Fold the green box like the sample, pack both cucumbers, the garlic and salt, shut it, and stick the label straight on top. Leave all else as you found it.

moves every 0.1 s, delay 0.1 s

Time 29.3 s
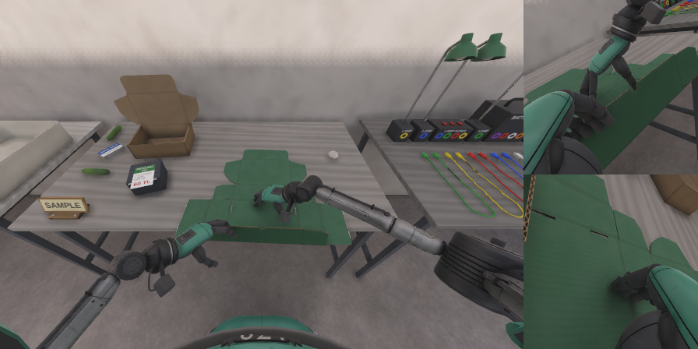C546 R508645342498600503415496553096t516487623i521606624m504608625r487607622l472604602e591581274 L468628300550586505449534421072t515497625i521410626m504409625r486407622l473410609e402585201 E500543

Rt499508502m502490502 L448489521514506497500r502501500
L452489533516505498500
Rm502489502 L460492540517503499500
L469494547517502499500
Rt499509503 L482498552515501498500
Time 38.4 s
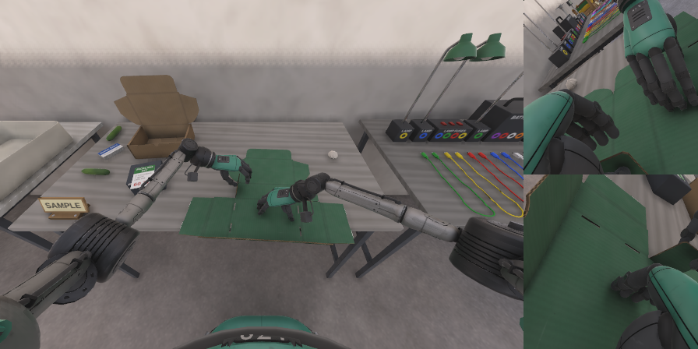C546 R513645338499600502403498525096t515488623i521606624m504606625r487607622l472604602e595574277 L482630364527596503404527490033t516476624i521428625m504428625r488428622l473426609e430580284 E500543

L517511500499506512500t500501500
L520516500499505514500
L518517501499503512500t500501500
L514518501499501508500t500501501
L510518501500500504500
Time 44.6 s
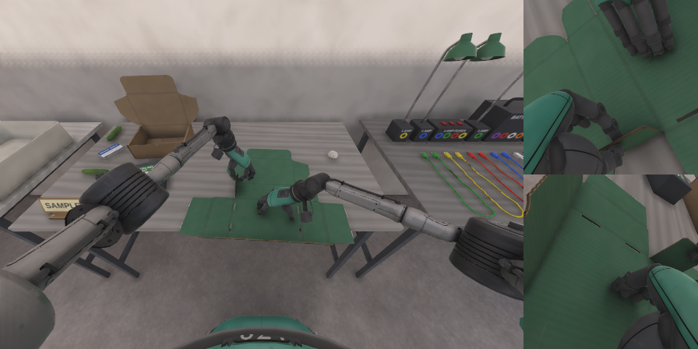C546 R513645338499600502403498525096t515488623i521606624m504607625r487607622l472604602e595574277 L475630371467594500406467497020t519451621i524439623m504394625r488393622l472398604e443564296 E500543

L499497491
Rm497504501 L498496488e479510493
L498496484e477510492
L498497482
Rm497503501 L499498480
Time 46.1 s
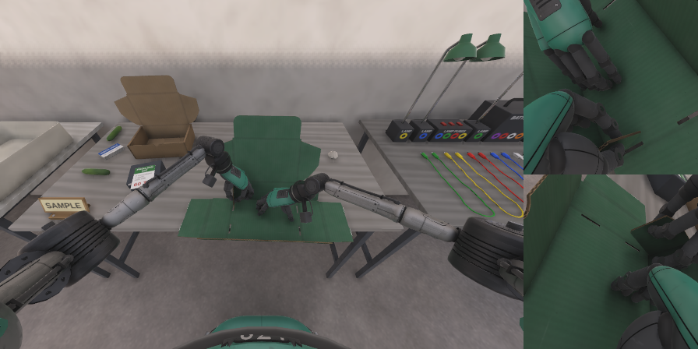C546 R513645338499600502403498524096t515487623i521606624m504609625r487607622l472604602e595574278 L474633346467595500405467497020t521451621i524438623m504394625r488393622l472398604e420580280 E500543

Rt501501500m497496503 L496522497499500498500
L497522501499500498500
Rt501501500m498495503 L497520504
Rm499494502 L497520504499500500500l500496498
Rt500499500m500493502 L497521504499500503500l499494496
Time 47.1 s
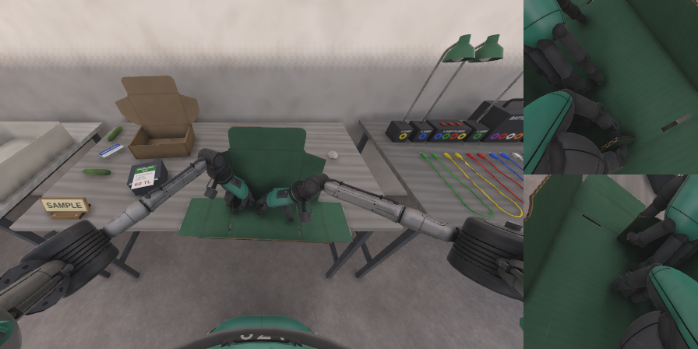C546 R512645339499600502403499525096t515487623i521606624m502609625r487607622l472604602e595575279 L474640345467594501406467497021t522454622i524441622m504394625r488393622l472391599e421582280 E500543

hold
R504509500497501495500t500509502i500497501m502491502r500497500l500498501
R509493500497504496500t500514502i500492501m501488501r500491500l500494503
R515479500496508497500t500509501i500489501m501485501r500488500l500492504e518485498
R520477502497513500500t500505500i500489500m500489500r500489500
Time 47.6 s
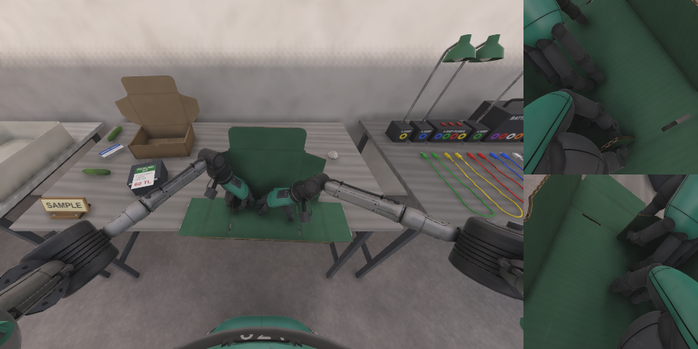C546 R515643337501600501404501528087t515498625i521599626m504600626r488600622l472600604e598572277 L474640345468595501405468498021t522454622i524441622m504394625r488393622l473393599e421582279 E500543

R525488501498517502500t500503500i500496500r500495500l501495502
R528497501498519503500t500501500i500501500m501500500r500497500l501496502
R528500502498520504500t500517501i500492501m500495500 Lm501499501
R528501502499519504500t500502500i500497500m500497500
R528501502499519504500t500511500i500495500m500496500
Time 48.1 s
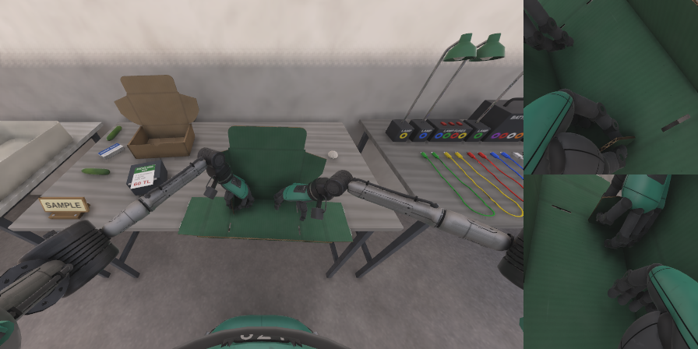C546 R527637337496600498417497556067t515508625i521589626m504592625r488592622l473593608e609568268 L474640345467595501405467498021t522454622i524441622m504394625r488393622l473392599e420582279 E500543

R528500502499519503500t500494499i500503499m500501500 Lm500499500
R528500502498520503500m500501500
R528500501498520504500m500501500 Lm500499499
R528500501499519504500
R528500502499519504500
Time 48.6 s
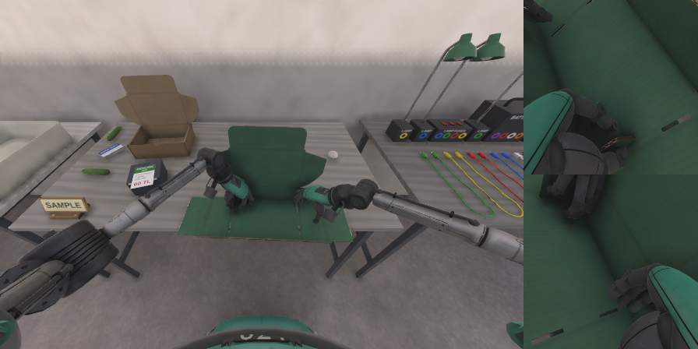C546 R542636337488599499441494581072t515504624i521591625m504591625r488592622l473593608e617564258 L474640345467595501405467498021t522454622i524441622m504394625r488393622l473392599e421582279 E500543

R528500502499519504500
R528501502498520504500
R527501501498520503500
R527501502499520503500
R526500504499519504500
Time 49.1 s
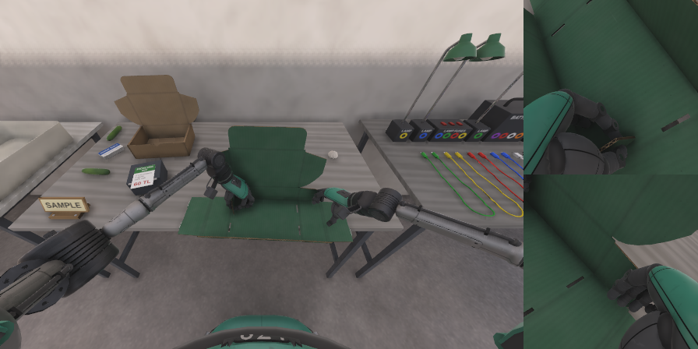C546 R556636336482598503473492596073t515503624i521591625m504591625r488592622l473593608e622561249 L474640345467594501406467498022t522454622i524441622m504393625r488393622l473392599e421582279 E500543

R523500514499518503500
R516501527499517502500
R503501540499514502500
R490501544500510502500
R473502531500505503500e480521523
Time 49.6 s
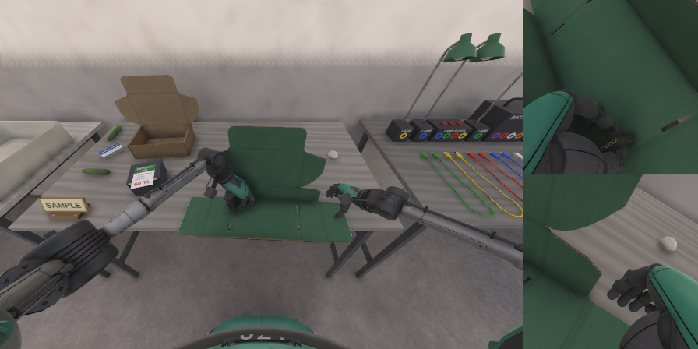C546 R563635347478597508501492600073t515503624i521591625m504591625r488592622l473593608e618567253 L474640345467594501406467498022t522454622i524441622m504393625r488393622l473392599e420582279 E500543

R464503514500501504500
R473502504500500503500
hold
hold
R499502502
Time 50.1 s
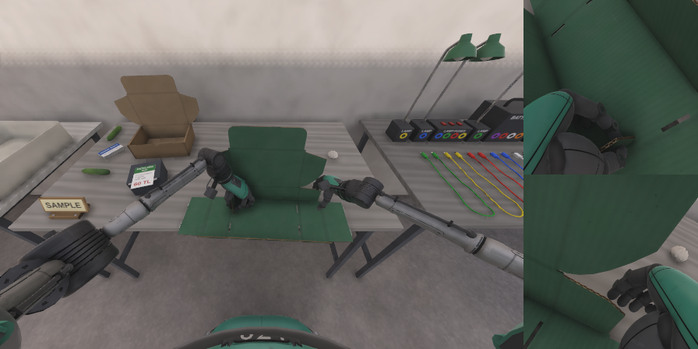C546 R552635352475596509504492600073t515503624i521591625m504591625r488592622l473593608e614571257 L474640345467594501406467498022t522454622i524441622m504393625r488393622l473392599e421582279 E500543

hold
hold
Re497506497
Re493515491
R500502503e488523487
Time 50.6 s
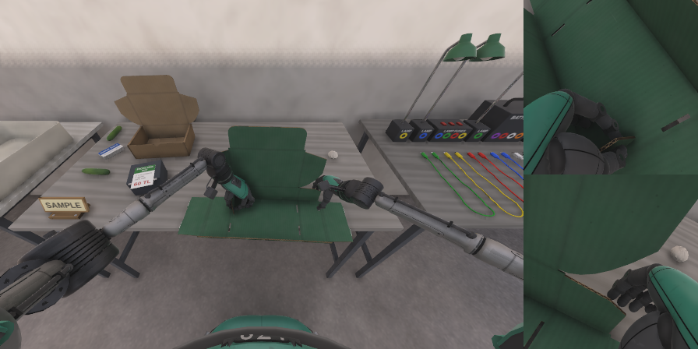C546 R552635352475596509504492600073t515503624i521591625m504591625r488592622l473593608e612574255 L474640345467594501406467498022t522454622i524441622m504393625r488393622l473392599e421582279 E500543

Re485527485
Re481529485
R499502503e478529485
Re474529485
R500502503e470529486
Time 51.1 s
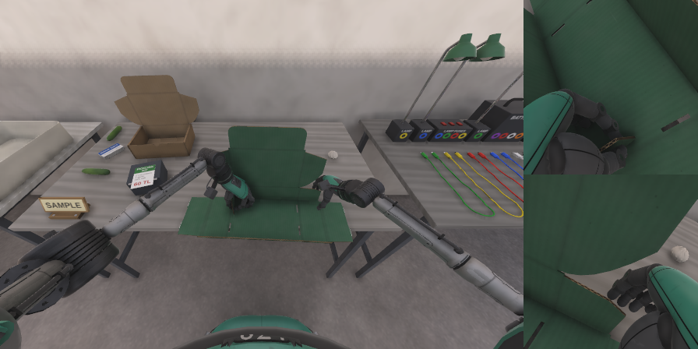C546 R552635352474596508504492600073t515503624i521591625m504591625r488592622l473593608e603588248 L474640345467594501406467498022t522454622i524441622m504393624r488393622l473392599e421582279 E500543

R501502503500500499500e466528486
Re463526488
Re460524490
R500502503e457522492
Re454519494
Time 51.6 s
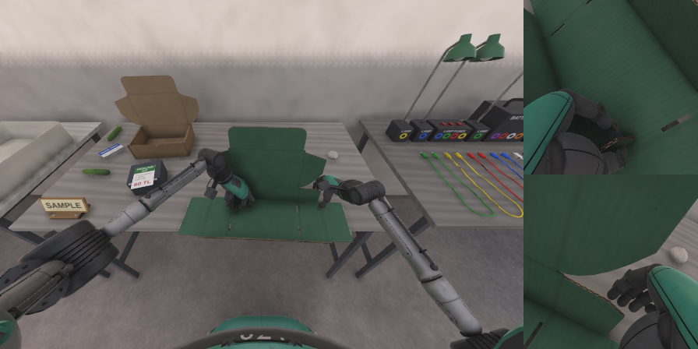C546 R552635352474596508504492600073t515503624i521591625m504591625r488592622l473593608e584601242 L474640345467594501406467498022t522454622i524441622m504393624r488393622l473392599e421582279 E500543

Re462513496
hold
hold
hold
hold
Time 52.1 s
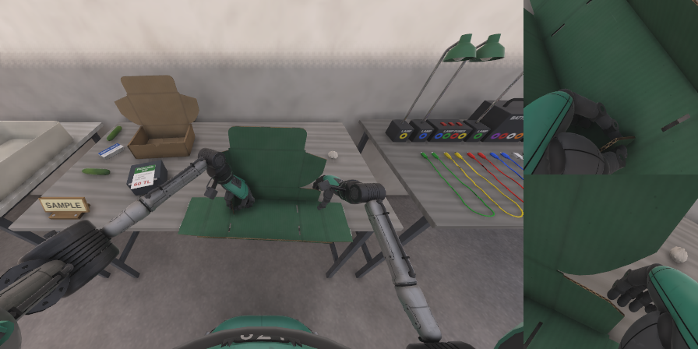C546 R552635352475596508504492600073t515503624i521591625m504591625r488592622l473593608e574604241 L474640345467594501406467498022t522454622i524441622m504393624r488393622l473392599e421582279 E500543

R496502486500500499500
R492503470500501498500
R488503460499501496500
R483502463499501495500
R474502470499500495500
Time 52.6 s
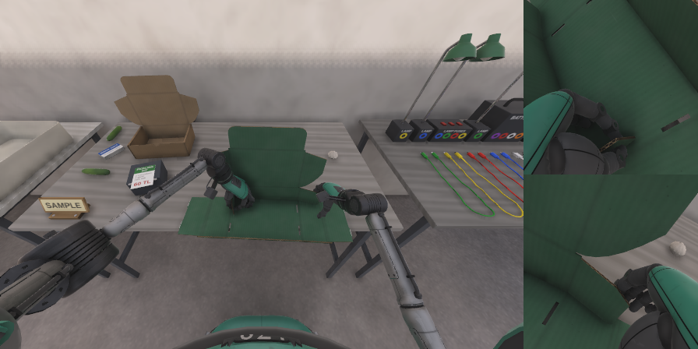C546 R549636339479597509505492600074t515503624i521593625m504591625r488592622l473593608e573605227 L474640345467594501406467498022t522454622i524441622m504393624r488393622l473392599e421582279 E500543

R466502478499500495500i500497501e494500484
R459502490498500493500i500496501e495501501
R457502502498500492500e497502518
R458502515499500492500i502495501e497502534
R464502524499500492500e500500544 Lm500501502
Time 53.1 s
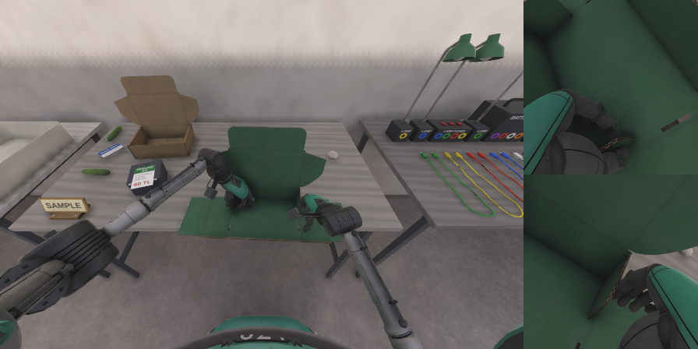C546 R529636333492599508505492600072t515503624i520590626m504591625r488592622l473593608e570606230 L474640345467594502406467498022t522454622i524441622m504393624r488393622l473392599e420582279 E500543

R474500528499500492500i502498500e499497545 Lm500502502
R483500527499500494500e494496536 Lm500502503
R491501518i500501499 Lm501503502
R499502506i499503500
R513502487500499504500i499503500 Ll499501501
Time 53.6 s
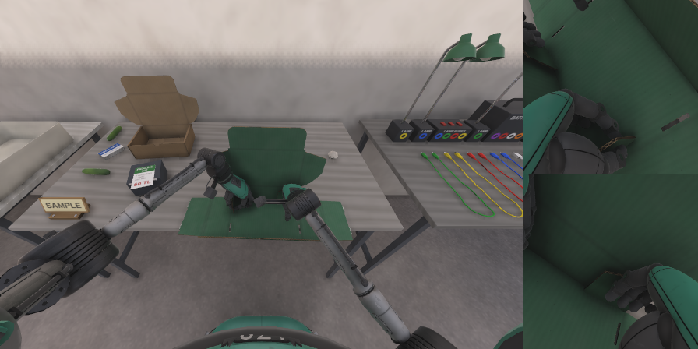C546 R522636341500600508505492600071t515503624i522588625m503589626r488592622l473593608e568605243 L474640345468595501405468498022t522454622i524441622m503394626r488393622l472392599e421582279 E500543

R528502473500499508500
R543502472500498511500
R553502480500497511500
R558502487499494510500
R558502489499491509500
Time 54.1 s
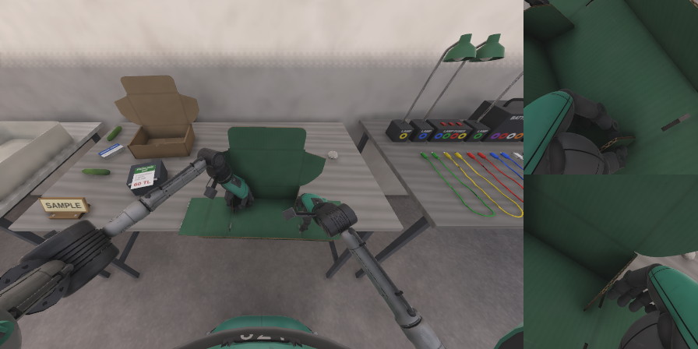C546 R540636330485599508503492600073t515503624i521591626m504591625r488592622l473593608e588600225 L474640345468595501405468497021t522454622i524441622m503394626r488393622l472392600e421582279 E500543

R558501490499488508500
R554502487500488508500
R538506477505488508500
R518511467510489509500
R505512468511492507500
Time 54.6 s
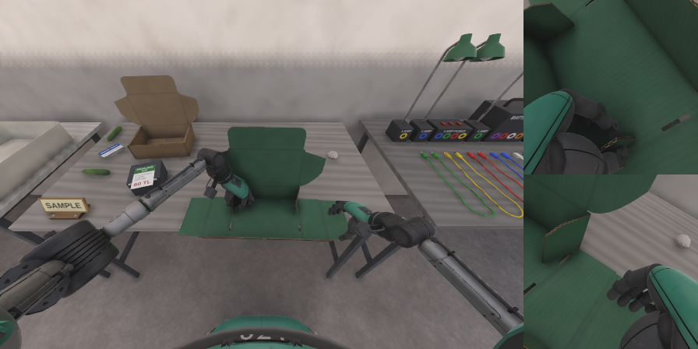C546 R564637320470595509485486598073t515503624i521591626m504591625r488592622l473593608e611579213 L474640345468595501405468498021t522454622i524441622m503394626r488393622l472392600e420582279 E500543

R500510477509495505500
R498509483507496504500
R496509483506495505500e532454522
R497511481507496504500e540437550
R503513477508497504500
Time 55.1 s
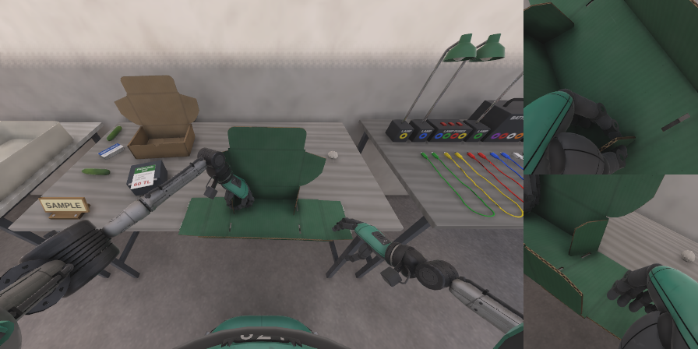C546 R564641309461590520477469592073t515503624i521591626m504591625r488592622l473593608e625558218 L474640345468595501405468497021t522454622i524441622m503394626r488393622l472392600e421582279 E500543

R504511473510495505500
R500511469511494506500
R492514467513493507500
R478514476511493506500
R460510495506496504500
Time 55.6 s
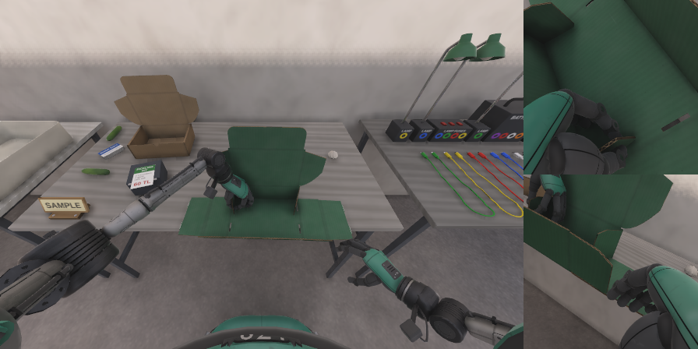C546 R563647293451580533473449582073t515503624i521591626m504591625r488592622l473593608e626556222 L474640345468595501405468497021t522454622i524441622m503394626r488393622l472392600e421582279 E500543

R459505509
R476502510
hold
hold
hold
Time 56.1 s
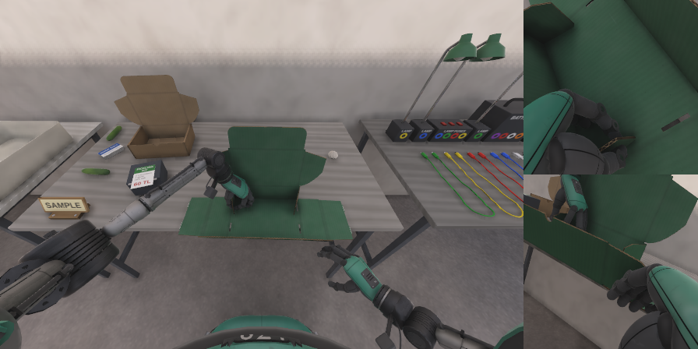C546 R551649294448578535472446580073t515503624i521591626m504591625r488592622l473593608e622564218 L474640345468595501405468497021t522454622i524441622m503394626r488393622l472392600e421582279 E500543

R500500502
R500499504t500497500i500503500m500503500r500503500l499503499
R503496516499499499500t500492500i500508500m500508500r500507500l499506497
R507491530498497498500m500507500r500507500
R506486538497496496500l500504498
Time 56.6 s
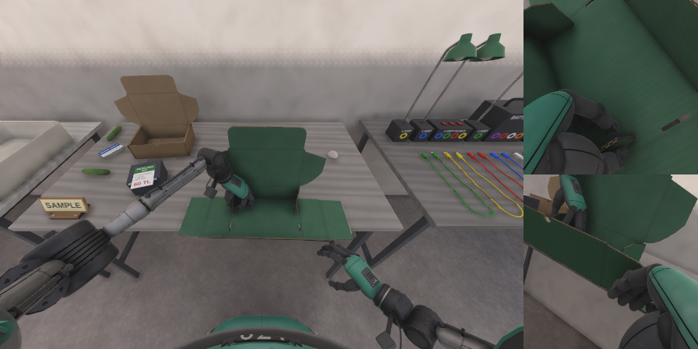C546 R551648298449579534471447580084t515498624i521597626m504596626r488596622l472595607e623563221 L474640345468595501405468497021t522454622i524441622m503394626r488393622l472392600e421582279 E500543

R501484539497497494500
R493484537496497493500
R486484534495496492500
R476485528495496491500
R469487521495497491500
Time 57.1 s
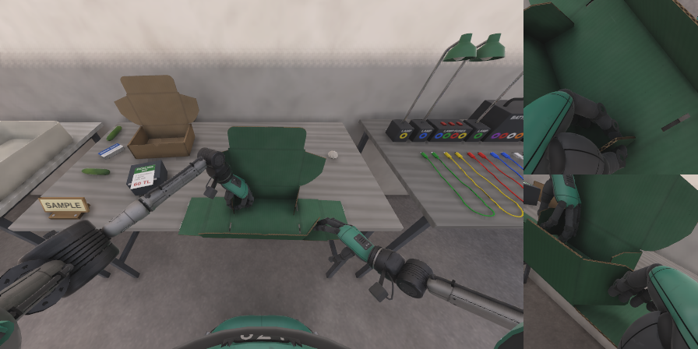C546 R549640314456586525460456581087t515495624i521596626m504598625r488599622l473597606e624564230 L474640345468595501405468497021t522454622i524441622m503394626r488393622l472392600e420582279 E500543

R463491510495497491500i500503499
R463495501496496491500
R467500492496497491500
R474502489497497492500i501502499
R485502492
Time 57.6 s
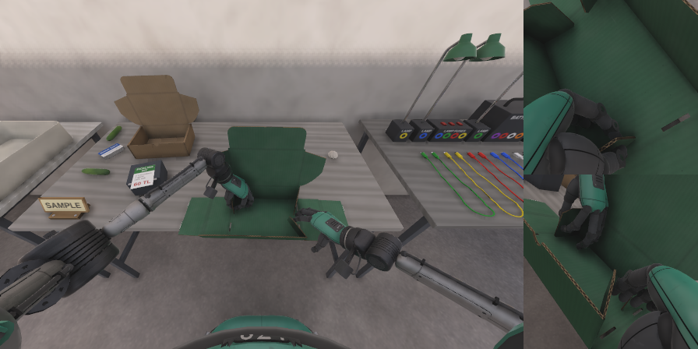C546 R532637315469594516450469581089t515495624i520599625m504598625r488599622l473597606e615579228 L474640345468595501405468497021t522454622i524441622m503394626r488393622l472392600e421582279 E500543

R497502499
R517502509501502504500
R535502515502503509500i501500500
R547503510502505512500i501499501
R550504501501506513500i500498501
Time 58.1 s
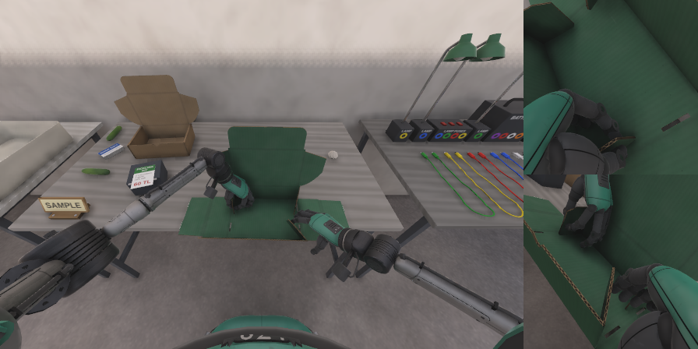C546 R539637316464592518453465581089t515495624i521600625m504598625r488599622l473597606e621569229 L474640345468595501405468497021t522454622i524441622m503394626r488393622l472392600e421582279 E500543

R543503491496508512500
R536499487491509512500
R528497484487509512500
R527496484487508511500
R526497484487508511500
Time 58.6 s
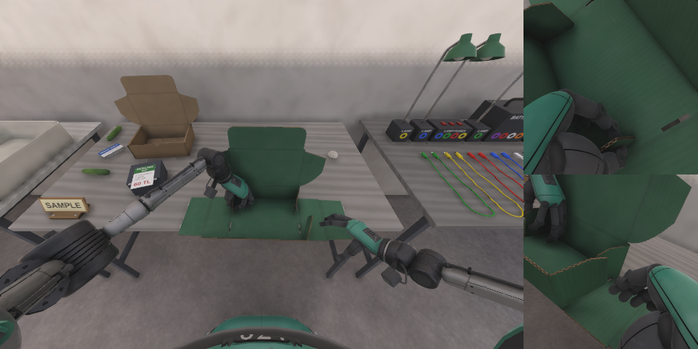C546 R558636310448584515473467590089t515495624i521599625m504598625r488599622l473597606e629547233 L474640345468595501405468497021t522454622i524441622m503394626r488393622l472393600e421582279 E500543

R526497483487508511500
R526498483487509512500
R525499484487509512500
R521504486489509513500
R516510489491509514500
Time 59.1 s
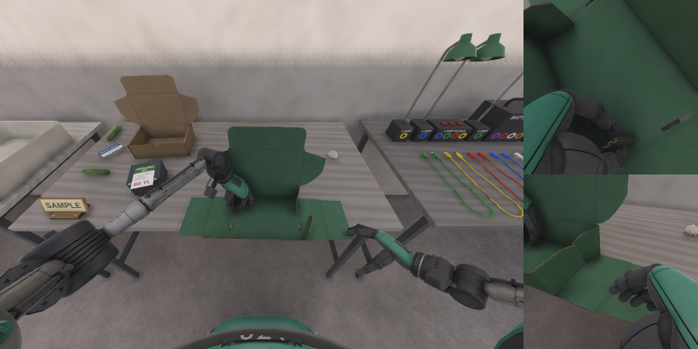C546 R571635300433574507493484598089t515495624i521599625m504598625r488599622l473597606e630534236 L474640345468595501405468497021t522454622i524441622m503394626r488393622l472393600e421582279 E500543

R509517491492509515500
R505521493494510515500
R502523493495510515500
R501526496496510514500
R499533504497508512500
